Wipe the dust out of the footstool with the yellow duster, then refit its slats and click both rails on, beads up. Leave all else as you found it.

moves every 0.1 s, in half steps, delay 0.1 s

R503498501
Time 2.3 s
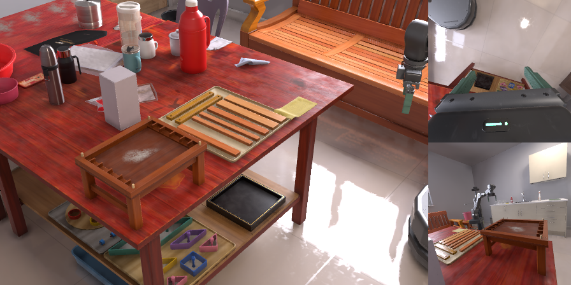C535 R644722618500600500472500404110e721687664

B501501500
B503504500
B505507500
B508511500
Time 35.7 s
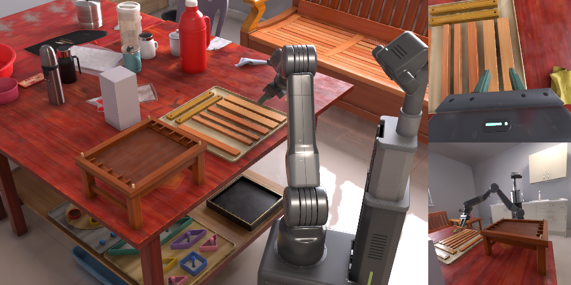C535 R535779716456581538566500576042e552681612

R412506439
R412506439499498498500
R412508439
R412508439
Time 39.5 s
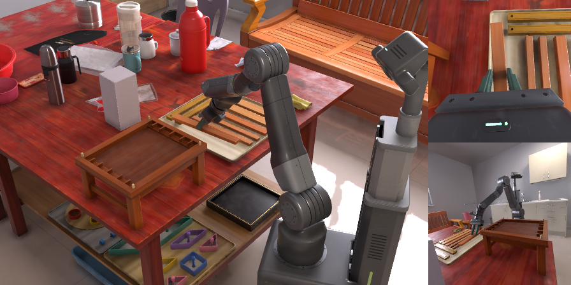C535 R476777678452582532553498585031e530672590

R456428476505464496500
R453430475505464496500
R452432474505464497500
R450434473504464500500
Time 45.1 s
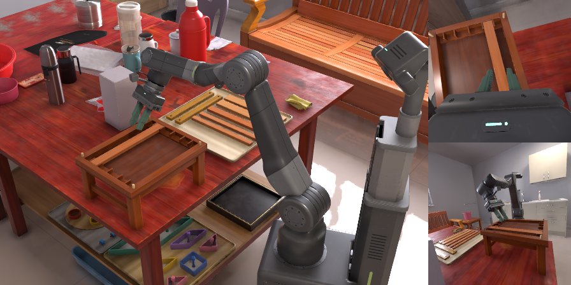C535 R428747627453582466441500581031e517672580

R561508564500536500500
R561510564500536500500
R559512565502536499500
R559514565502536499500
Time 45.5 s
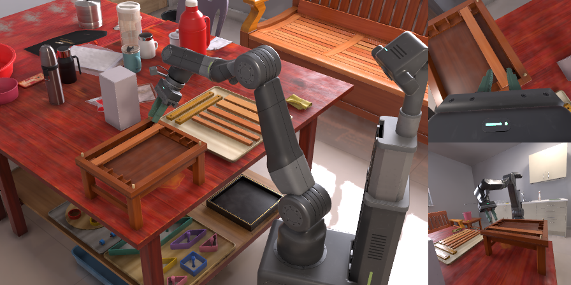C535 R441749641446582480465500594031e525670581

R561518564500536500500
R561522564500536500500
R560526563502536499500
R559532561502536499500
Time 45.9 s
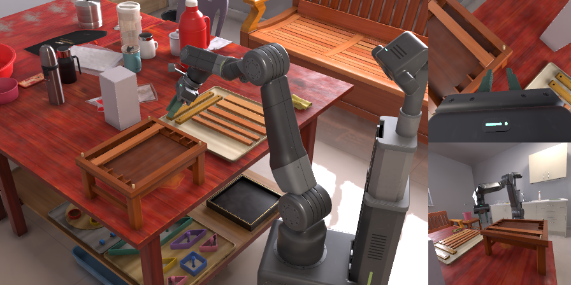C535 R454753656442582495492501600031e530669583

R558536559500536500500
R556540558500536500500
R556540558502536499500
R557542555502536499500
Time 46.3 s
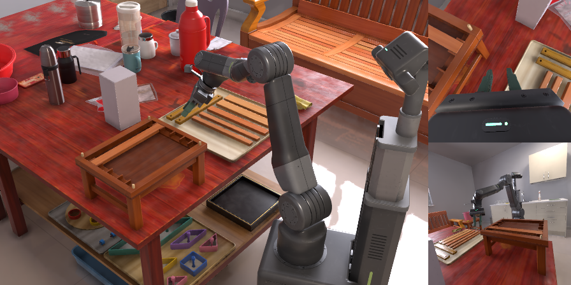C535 R466762669443582510518501598031e532670587

R557542555503536501500
R557544555500536500500
R557544555500536500500
R557544555502536499500
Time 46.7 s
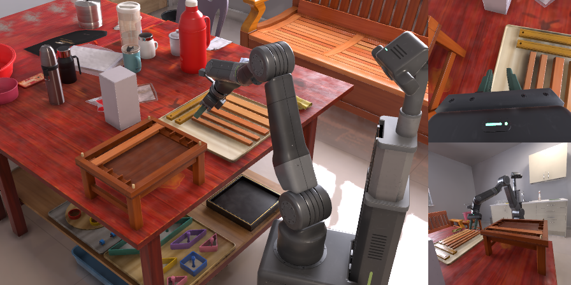C535 R478772682448582525544501590031e533672593

R557544557502532499500
R557546555500526500500
R547538544500516500500
R533524529502508499500
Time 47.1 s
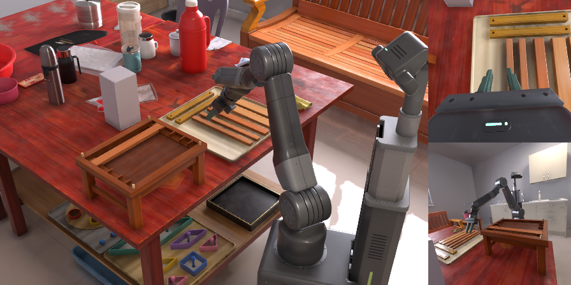C535 R490782694454581536562501578031e534677601

R517510512
hold
hold
hold
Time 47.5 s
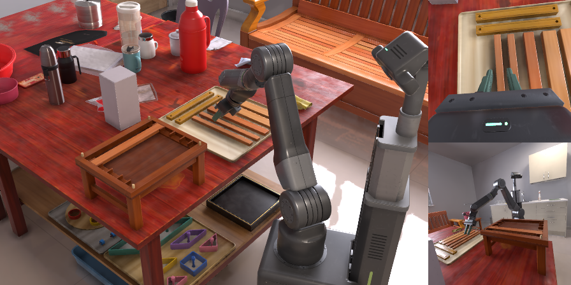C535 R493784697455581537564500577031e534678603

hold
R501512497
R501526497
R501538497
R501540497
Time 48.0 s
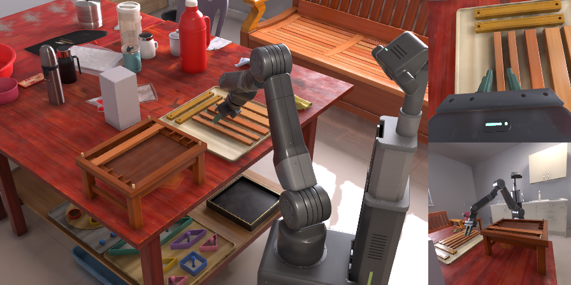C535 R493789696455581537564500577031e533680605

R501536497
R501526497
R502512499
hold
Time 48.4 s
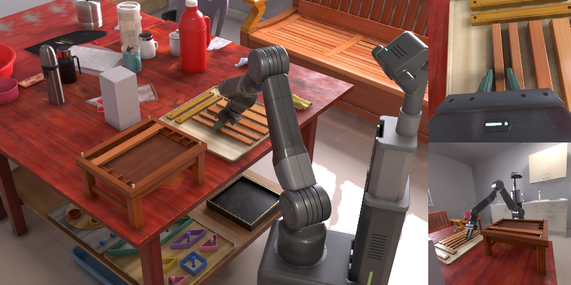C535 R493795696455581537564500577031e532682608

hold
R499498498500500500479
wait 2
R501498497
hold
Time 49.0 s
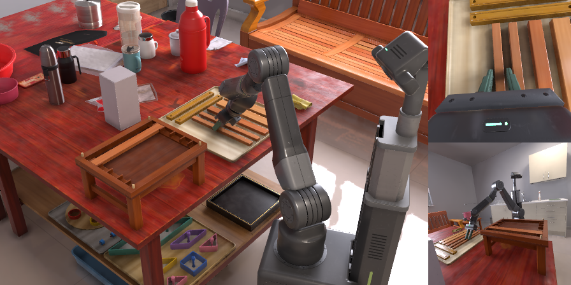C535 R493795697455581537564500577021e532682608

hold
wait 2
R501476497
R498452496500498500500
R485426487502490499500
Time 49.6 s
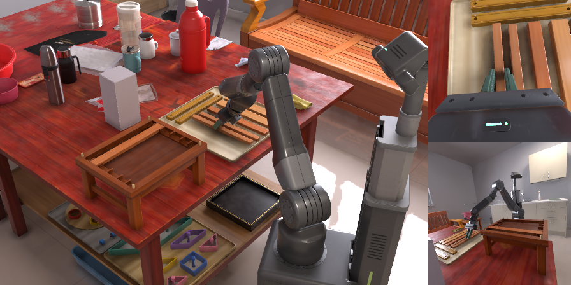C535 R493791696455581537563500577021e533680606

R468414475504480498500
R454414464505470496500
R447426458505466496500
R444434455505464497500
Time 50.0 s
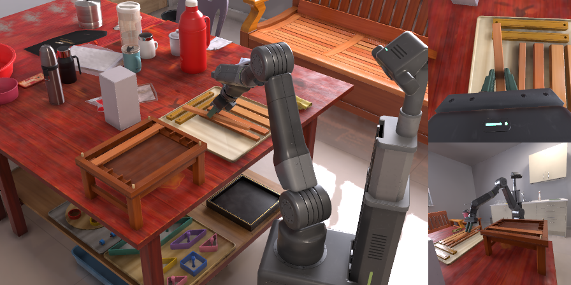C535 R484774690451582530547496588021e534674596

R442436452505464497500
R440438451505464497500
R439442449505464497500
R438444447505462497500
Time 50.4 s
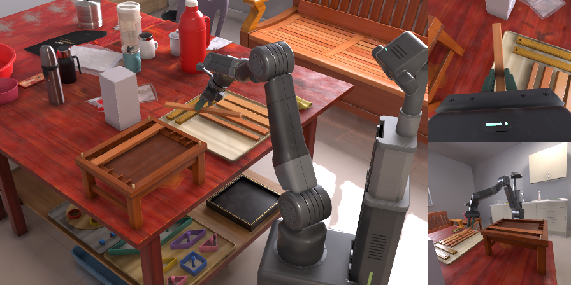C535 R471761679446582520522491597021e532671589

R438444447506462499500
R438446447506464499500
R436450444506464499500
R436456439507464501500
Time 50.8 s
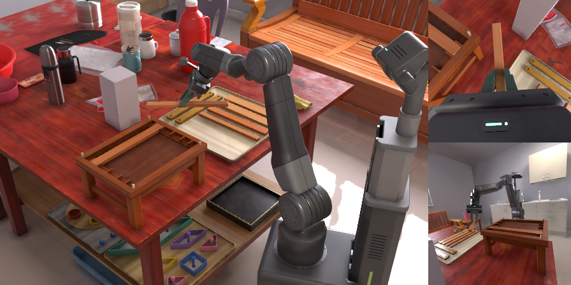C535 R457750668443582508494486599021e530669584

R435464436507464501500
R435474431507464501500
R434484429507464501500
R435490427507464501500
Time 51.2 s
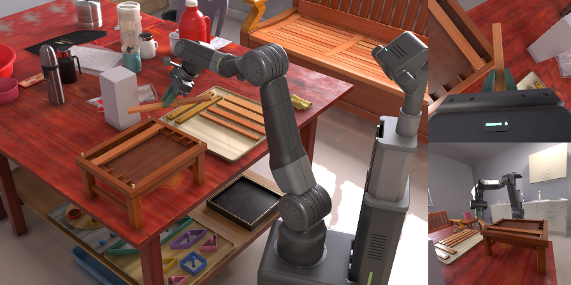C535 R443744654442582497468481593021e526669581

R437496426505464502500
R437500426506464504500
R437504426506464504500
R437508426506464504500
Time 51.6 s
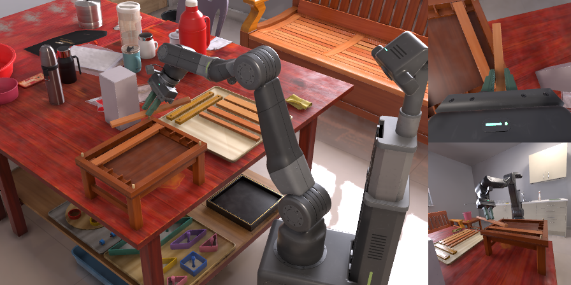C535 R429744638443581485445476580021e520670578

R437512426506464504500
R439518427504468505500
R441524430504474503500
R454524444502484504500
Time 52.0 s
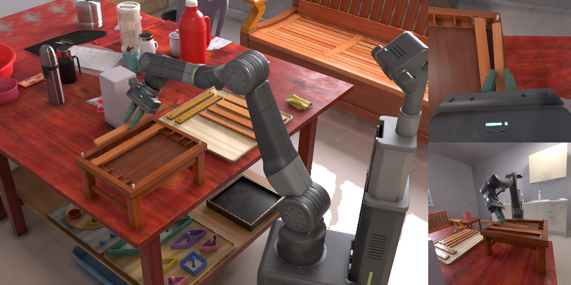C535 R415749623446581475428472564021e512673576

R470520463501494502500
R487510482
hold
hold
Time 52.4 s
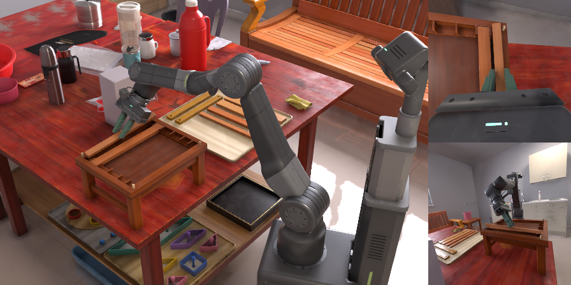C535 R411752618446580474427471561021e510674575

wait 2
R502506499
R500514500
R498514496
R497506493498498501500
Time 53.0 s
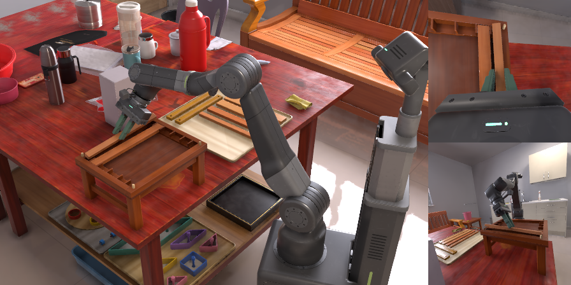C535 R410754618446580474427471562021e509675576

R497504495495500504500
R502506499494500507500
R505504497
R507500497497500499500
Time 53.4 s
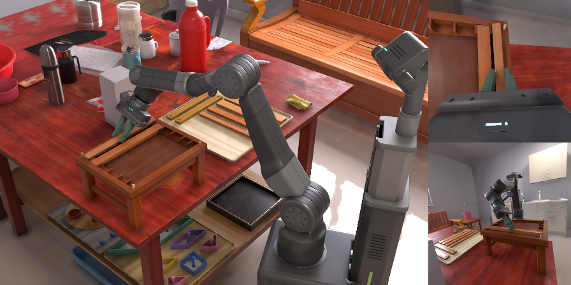C535 R410756618444578471427471562021e509675577

R505498497490500487500
R500500500480500476500
R498502501475500470500
R498502501476500472500
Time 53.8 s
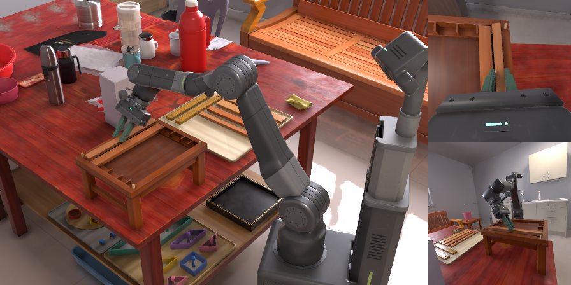C535 R410756618454581463425486564021e503680581

R499502503485500483500
R500502500496500495510
R502500499500500500508
hold
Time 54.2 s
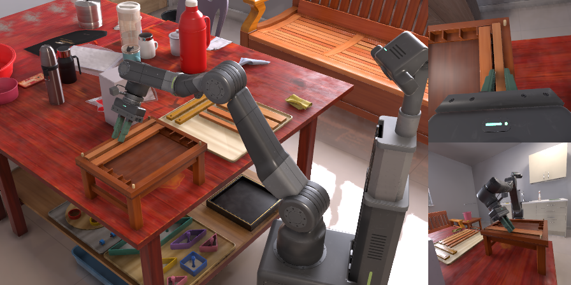C535 R410757618462582456424500565021e500683584

hold
hold
hold
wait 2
R502478499
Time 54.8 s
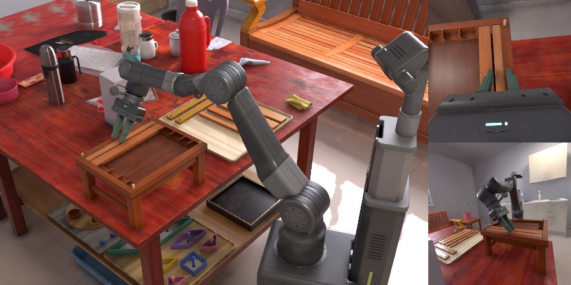C535 R410757618462582456424500565029e500684584

R509458505500502500503
R528450522500510500500
R548456542500520500500
R561472555500528500500
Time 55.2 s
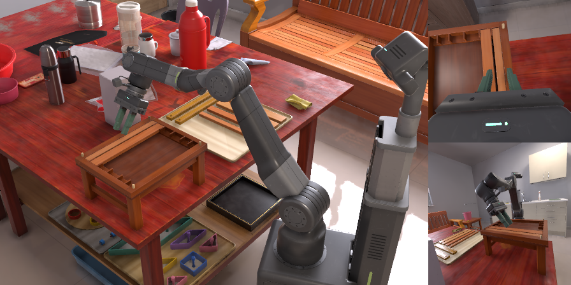C535 R415748623459582459429500571032e505680583

R569488563500534500500
R571500566500536500500
R571506566502536499500
R571512566502536499500
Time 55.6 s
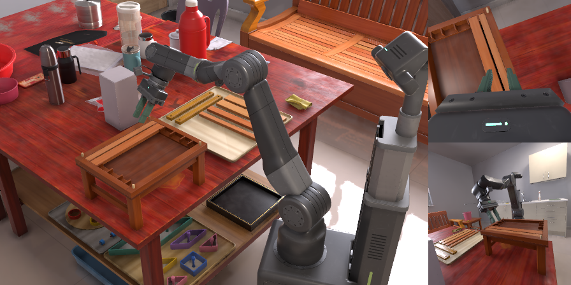C535 R430747638450582471450500587032e516674584

R570514565500536500500
R570516565500536500500
R568518565502536499500
R568522565502536499500
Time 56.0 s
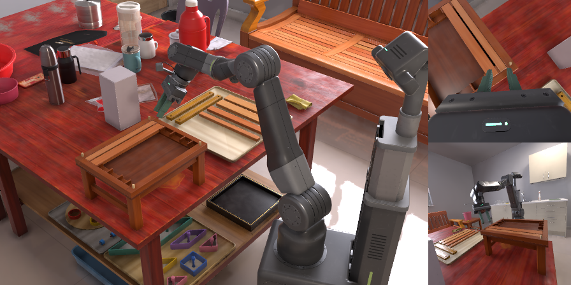C535 R445751652444582485475500597032e524672585

R568526565502536499500
R569532563500538500500
R569534563500538500500
R566536562502536499500
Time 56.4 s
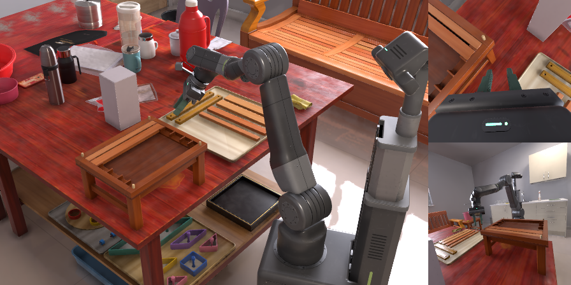C535 R457757665442581499499500600032e528671587

R566538562501536497500
R565540560499536498500
R566540562500536500500
R567540559502536499500
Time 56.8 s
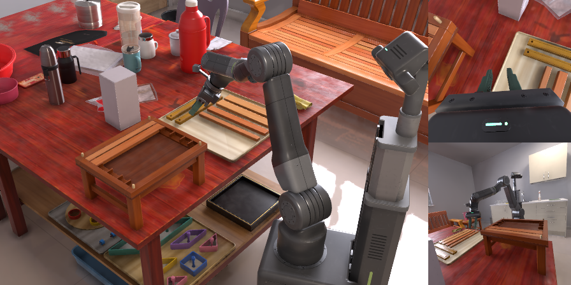C535 R473767680445582516529501596032e532673593

R567540559502536499500
R567540559502538499500
R568542561500536500500
R568542561500532500500
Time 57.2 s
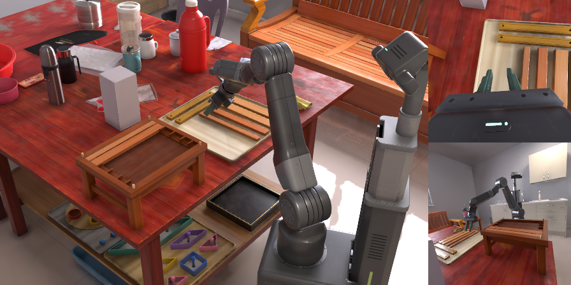C535 R488776694451582530553501585032e534676600

R566540557502526499500
R553532544502516499500
R536522530
R518510516
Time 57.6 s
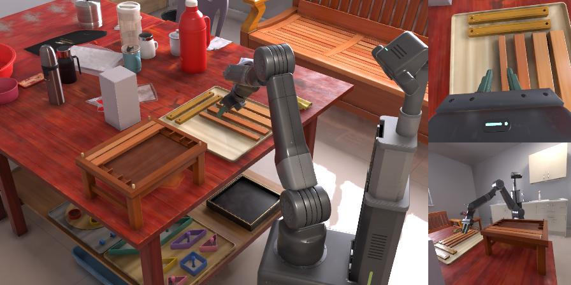C535 R499784704456582536564500577032e537680607

hold
R501496497
hold
hold
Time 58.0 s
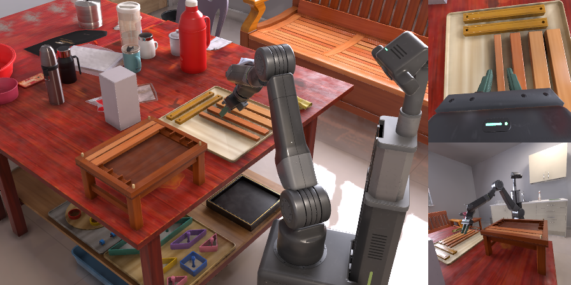C535 R500784705456582537564500577032e537680608

hold
R501512497
R501526497
R501538497
R501542497
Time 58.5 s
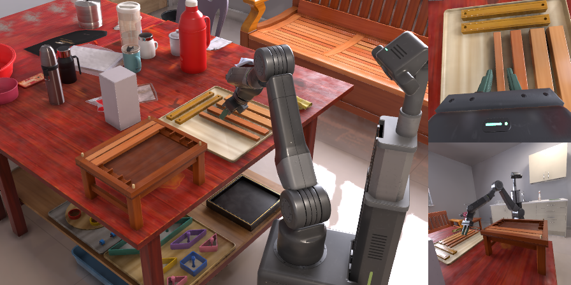C535 R500789704456582537564500577032e536682610

R501536497
R501526497
R501512497
hold
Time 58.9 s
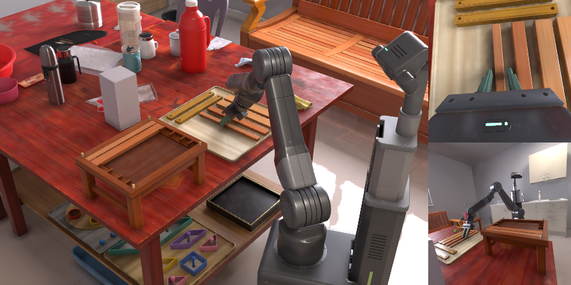C535 R500795704456582537564500577032e535685613

hold
R500498500500500500478
hold
hold
hold
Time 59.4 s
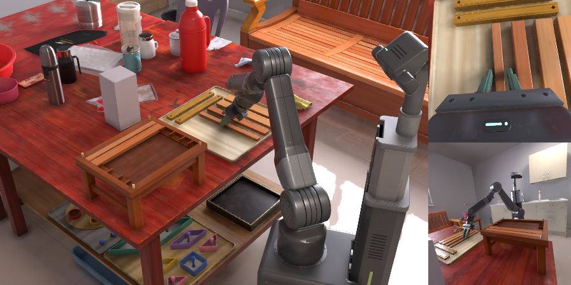C535 R500795705456582536564500577032e535685613

hold
hold
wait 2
R501474497
R499450494500498500500
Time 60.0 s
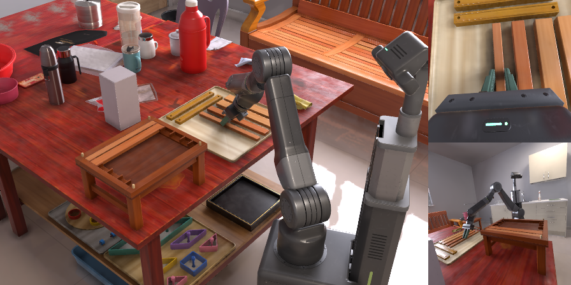C535 R500794705456582536564500577021e535684612

R492426477501490497500
R482414457503482496500
R476412438505474496500
R471422428505466496500
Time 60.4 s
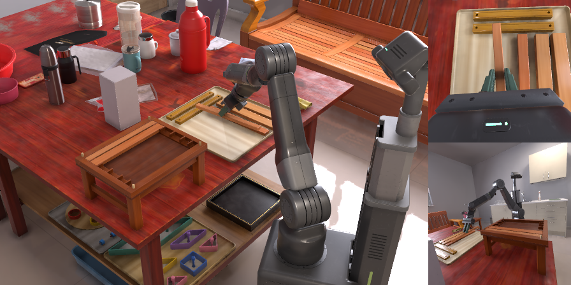C535 R497777697454582533554497584021e537676601

R469430420505462497500
R467434416505462497500
R467436414505462497500
R465440415505462497500
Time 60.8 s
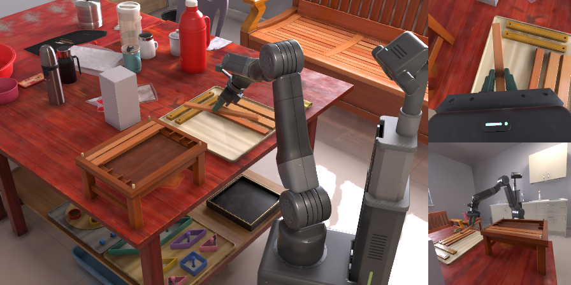C535 R490763679448582523529492595021e540668587

R464444413505464497500
R463446411505464497500
R461450408506462499500
R460458404506462499500
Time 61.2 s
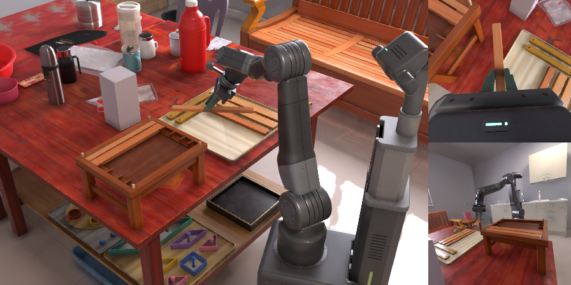C535 R483752663445583513505487599021e542664577

R459468402506462499500
R456476401506464499500
R455484399505464502500
R455490398505462502500
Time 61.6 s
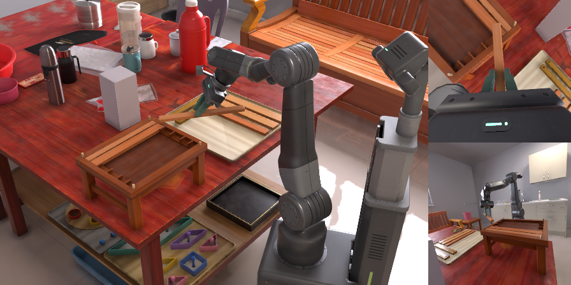C535 R472746639443582501475482595021e545660563

R455494399505462502500
R455496399505464502500
R455496399506464504500
R455500398506462504500
